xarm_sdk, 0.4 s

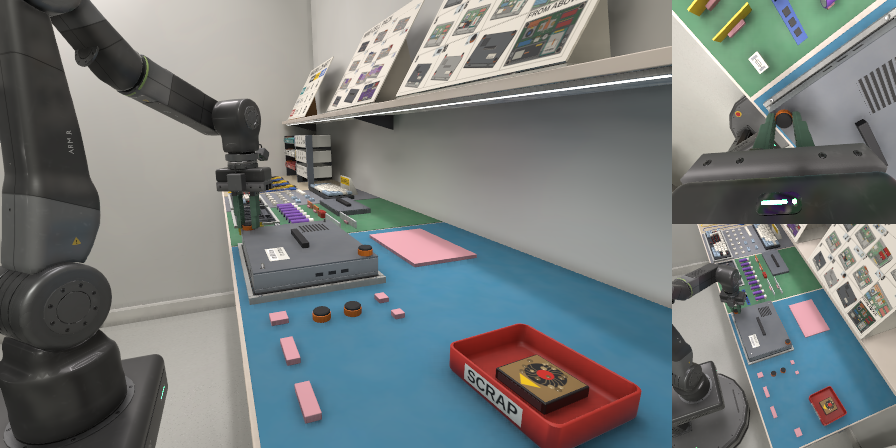R 357 240 64, 0 0 -100, 87 -50 0, 24. Base. Camera 321 -582 256, 27 93 -24, 96 -29 -3
arm.set_servo_cartesian([356.5, 240.2, 64.0, 179.9, 0.0, 60.0])
arm.set_gripper_position(187)
base.move(0.0, 0.0, 0.0)

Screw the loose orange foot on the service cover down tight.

arm.set_servo_cartesian([356.9, 240.0, 63.8, 179.9, 0.0, 70.3])
arm.set_gripper_position(303)
base.move(-0.1, 0.0, 0.0)
